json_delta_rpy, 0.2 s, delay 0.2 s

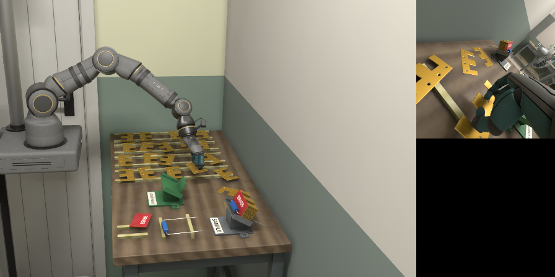R 590 -163 901, 8 1 -100, 19 -98 0, 10, tips 15 23 91, 15 53 92, 5 37 53. Base. Camera 321 -1751 1626, 17 92 -36, 98 -17 3

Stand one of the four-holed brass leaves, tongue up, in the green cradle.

{"arm": {"position": {"x": -12.1, "y": -33.3, "z": 25.0}, "rotation": {"roll": 2.1, "pitch": -13.0, "yaw": -1.8}, "grip": 0.00}}
